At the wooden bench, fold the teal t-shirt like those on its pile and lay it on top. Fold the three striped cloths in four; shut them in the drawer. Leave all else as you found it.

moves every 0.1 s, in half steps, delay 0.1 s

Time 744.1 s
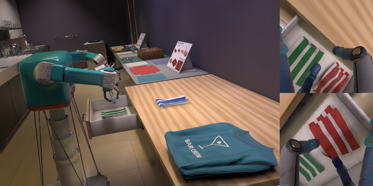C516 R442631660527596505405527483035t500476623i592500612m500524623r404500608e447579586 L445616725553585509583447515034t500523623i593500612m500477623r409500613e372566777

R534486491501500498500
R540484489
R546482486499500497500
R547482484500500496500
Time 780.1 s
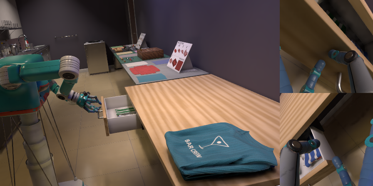C516 R424623608583553516448585491034t500477623i593500611m500524623r405500610e410552549 L404662721591538517537408507013t500514624i596500608m500488623r404500609e301614752

hold
Lt500502501
hold
hold
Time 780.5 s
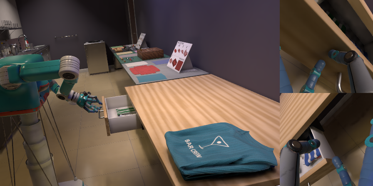C516 R424623608583553516448585491034t500477623i593500611m500524623r405500610e410552549 L405662721591538517537407507012t500513624i596500608m500488623r404500609e303614752

L508498502
L516498504501500498500
L522500505t500503501
L527500505500500496500
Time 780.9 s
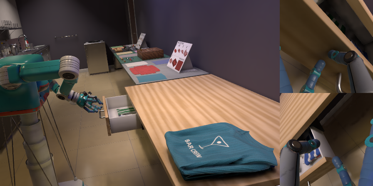C516 R424623608583553516448585491034t500477623i593500611m500524623r405500610e410552549 L407662721591537517536407507012t500513624i596500608m500488623r404500609e304615752

L530500507
L533498506502500496500
L535500507
L535500507499500497500t500502501
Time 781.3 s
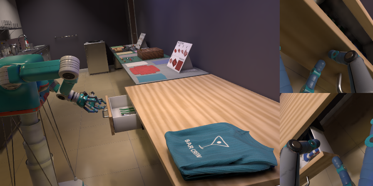C516 R424623608583553516448585491034t500477623i593500611m500524623r405500610e410552549 L414662722592534517534406506012t500513623i596500608m500488623r404500609e307616750

L533500506500500496500
L533500506
L533500506499500497500
L533500506499500497500
